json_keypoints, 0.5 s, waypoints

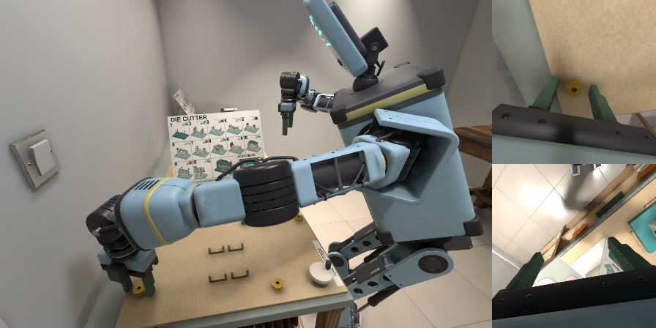R 383 -202 1041, 0 0 -100, 0 100 0, 110. L 569 573 865, 0 0 -100, -99 -13 0, 52. Base. Camera 188 816 1359, 33 -84 -43, -93 -36 -3
{"right": {"points": [382.7, -202.4, 1161.1, 382.7, -267.1, 1040.9, 382.7, -137.1, 1041.2]}, "left": {"points": [569.4, 573.2, 985.3, 533.0, 568.9, 865.4, 604.9, 577.9, 865.1]}, "base": [0.0, 0.0, 0.000]}

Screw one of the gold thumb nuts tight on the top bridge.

{"right": {"points": [382.3, -201.6, 1160.6, 382.4, -266.5, 1040.5, 382.3, -136.5, 1040.6]}, "left": {"points": [569.0, 574.4, 984.9, 552.1, 571.6, 864.9, 585.2, 575.7, 864.8]}, "base": [0.3, -0.4, -0.001]}
